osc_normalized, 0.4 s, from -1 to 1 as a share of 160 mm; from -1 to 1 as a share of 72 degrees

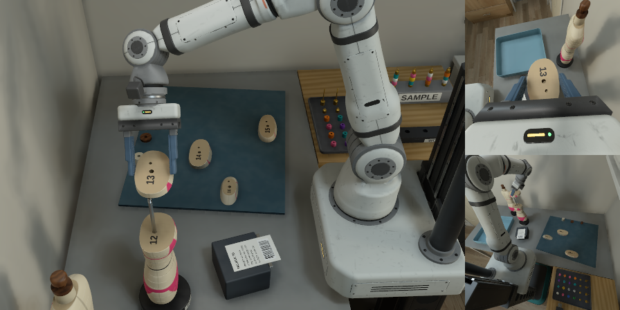R 530 129 400, -2 66 -76, 100 -4 -5, 67. Base. Camera 404 871 1153, -2 -72 -70, -100 4 0

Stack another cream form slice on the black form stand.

[0.023, 0.158, -0.091, 0.000, 0.000, 0.000, -0.15, 0.000, 0.000, 0.000]
